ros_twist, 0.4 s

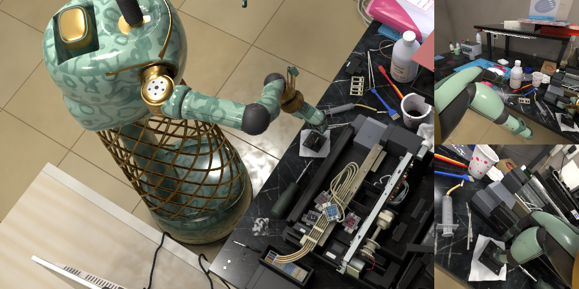R 430 -212 67, 5 -2 -100, 69 -72 4, 10, tips 12 24 104, 13 55 105, 5 37 63. L 370 82 292, 10 -74 -67, -99 -10 -3, 81, tips 13 10 103, 18 -89 104, 3 -89 105. Camera 278 -1038 1772, -6 44 -89, 97 -19 -16

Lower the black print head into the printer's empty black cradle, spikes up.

right_twist: {linear: {x: 0.004, y: 0.001, z: -0.070}, angular: {x: 0.00, y: 0.00, z: 0.00}}
right_gripper: {position: 0.010}
right_thumb: {thumb_x: 0.000, thumb_y: 0.000, thumb_z: 0.000}
right_index: {index_x: 0.000, index_y: 0.000, index_z: 0.000}
right_middle: {middle_x: 0.000, middle_y: 0.000, middle_z: 0.000}
left_twist: {linear: {x: -0.001, y: 0.000, z: 0.000}, angular: {x: 0.00, y: 0.00, z: 0.00}}
left_gripper: {position: 0.081}
left_thumb: {thumb_x: 0.000, thumb_y: 0.000, thumb_z: 0.000}
left_index: {index_x: 0.000, index_y: 0.000, index_z: 0.000}
left_middle: {middle_x: 0.000, middle_y: 0.000, middle_z: 0.000}
